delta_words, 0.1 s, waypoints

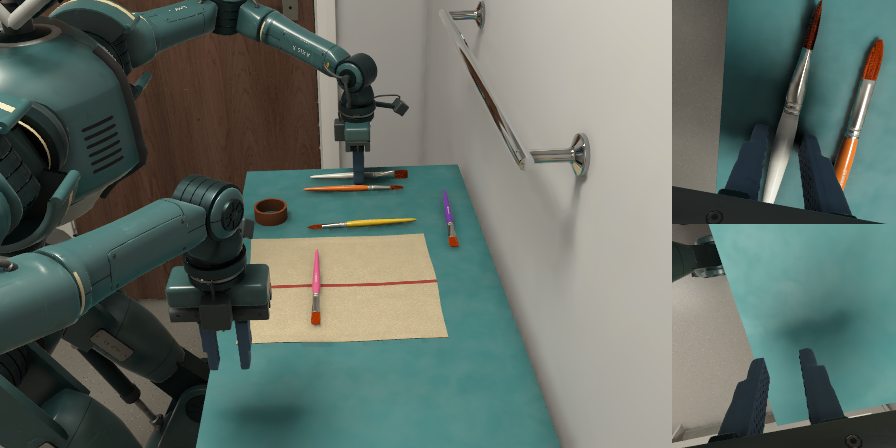R -144 586 675, 1 100 1, 100 -1 0, 26. L 27 666 1309, 1 100 0, -3 0 -100, 27. Base. Camera 679, -1 51 86, 100 3 0

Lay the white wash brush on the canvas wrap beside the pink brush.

R right 0 tipleft 1 L up 1 close 18 B501499500
